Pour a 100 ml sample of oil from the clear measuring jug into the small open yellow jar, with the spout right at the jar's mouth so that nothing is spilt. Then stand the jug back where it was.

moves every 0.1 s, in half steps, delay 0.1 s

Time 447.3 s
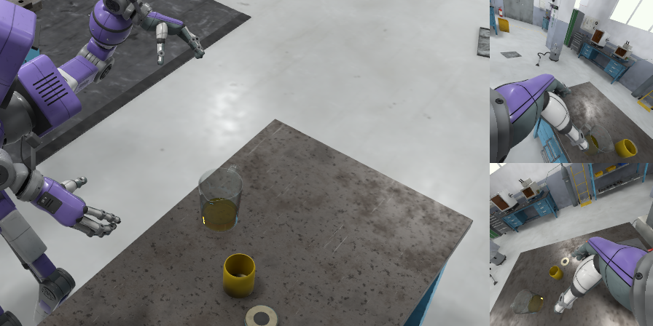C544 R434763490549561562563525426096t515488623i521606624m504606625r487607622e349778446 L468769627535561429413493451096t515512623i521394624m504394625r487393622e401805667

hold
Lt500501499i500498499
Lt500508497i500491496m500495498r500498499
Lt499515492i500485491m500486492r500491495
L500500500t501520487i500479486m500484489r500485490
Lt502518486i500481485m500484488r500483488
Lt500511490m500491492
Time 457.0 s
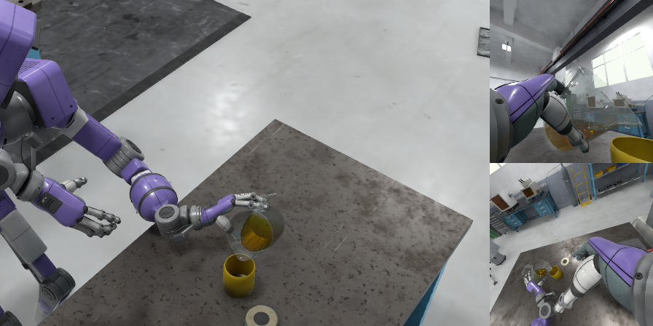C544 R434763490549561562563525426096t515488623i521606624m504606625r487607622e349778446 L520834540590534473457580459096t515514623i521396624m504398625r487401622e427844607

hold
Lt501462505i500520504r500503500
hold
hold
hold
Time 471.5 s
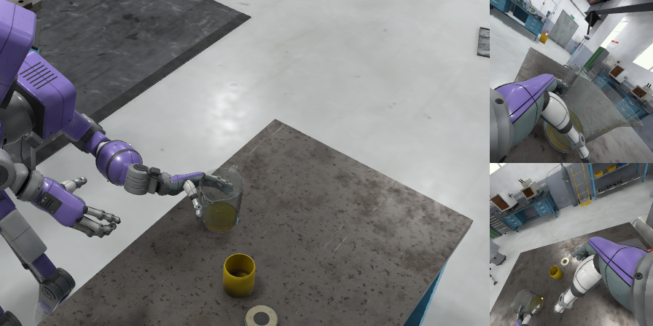C544 R434763490549561562563525426096t515488623i521606624m504606625r487607622e349778446 L495850574577533445441500419096t515526615i521383617m504384620r487386617e396848636

Lt498498502i500502503
Lt500498501
Lt500498501
L498498502
L488496508
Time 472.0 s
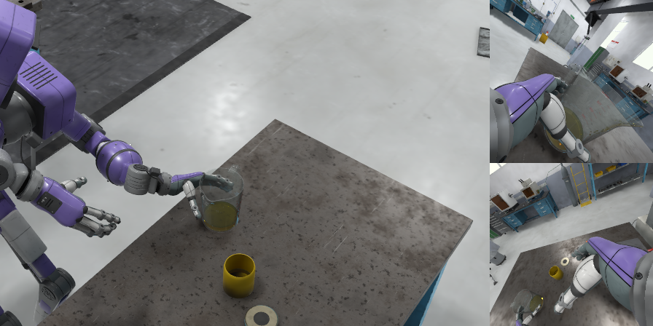C544 R434763490549561562563525426096t515488623i521606624m504606625r487607622e349778446 L495850574577533445441500419096t515526615i521381616m504382618r487381614e396848636

L477492516
L467486525e475484530
L462478530t500502498i500498498m500497498r500498499e473478540
L463470536502504502500
L467464539505510507500t500503498i500498498r500497498
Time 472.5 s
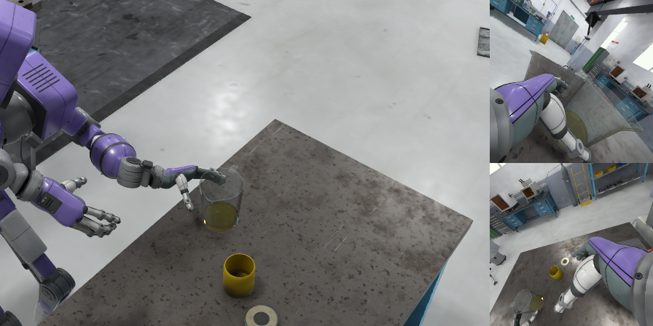C544 R434763490549561562563525426096t515488623i521606624m504606625r487607622e349778446 L490848578577533445441500419096t515525616i521381616m504382618r487381614e391845642

L476462536511518510500t500505498i500497498m500497498r500497498
L485464530516524513500r500498498
L491464527518526515500t500504498i500497498m500497498r500497497
L494462525517526517500m500498498
L496460526515526517500t500503497i500497497m501497497r500497497e509402554
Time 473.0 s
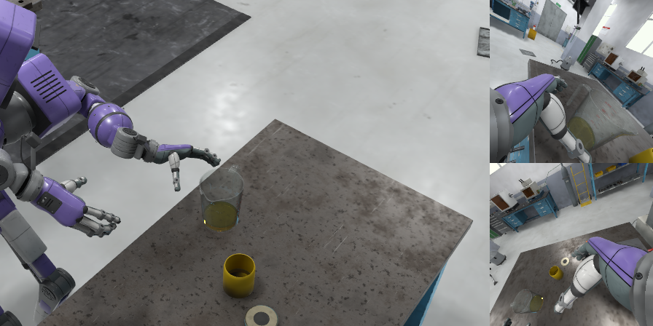C544 R434763490549561562563525426096t515488623i521606624m504606625r487607622e349778446 L482839587563546437429502430096t515530613i521377613m503377615r487376611e390827660

L498460526512522514500e501412543
L499460528509516510500t500503497i500496497m500497497r500497497
L500460526507510505500t500502498
L499474518
hold
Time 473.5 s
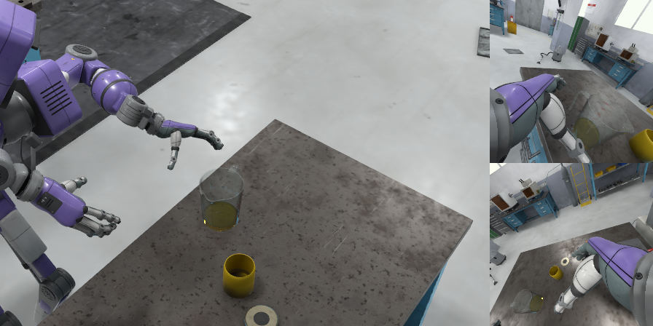C544 R434763490549561562563525426096t515488623i521606624m504606625r487607622e349778446 L481829594546558433417500444096t515534609i521373609m504373611r487372607e390807669

hold
hold
hold
hold
hold
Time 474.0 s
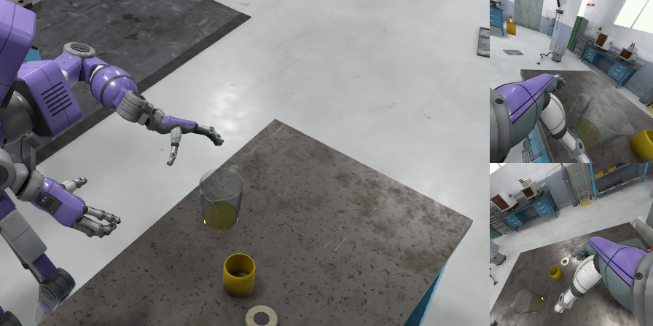C544 R434763490549561562563525426096t515488623i521606624m504606625r487607622e349778446 L481828595546559433417500444096t515534609i521372609m504372610r487372606e389807670

hold
hold
hold
hold
hold
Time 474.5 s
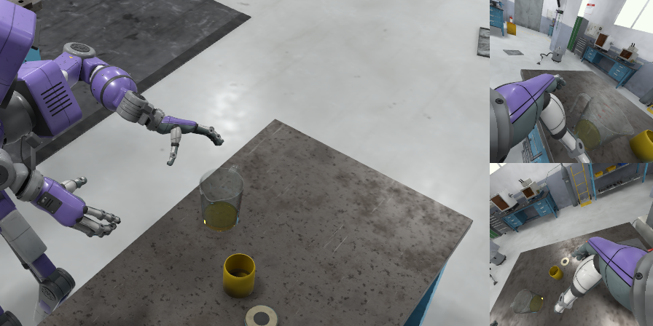C544 R434763490549561562563525426096t515488623i521606624m504606625r487607622e349778446 L481828595546559433417500444096t515534609i521372609m504372610r487372606e389807670

hold
hold
hold
hold
hold
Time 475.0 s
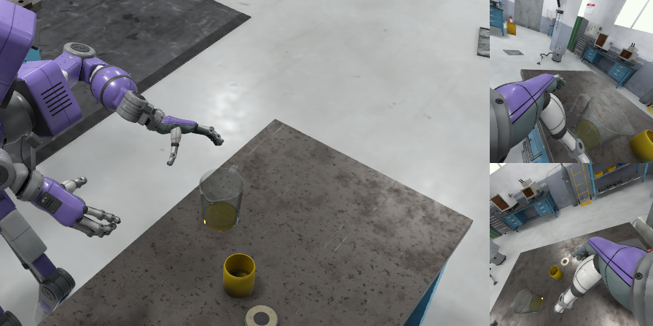C544 R434763490549561562563525426096t515488623i521606624m504606625r487607622e349778446 L481828595546559433417500444096t515534609i521372609m504372610r487372606e389807670

done
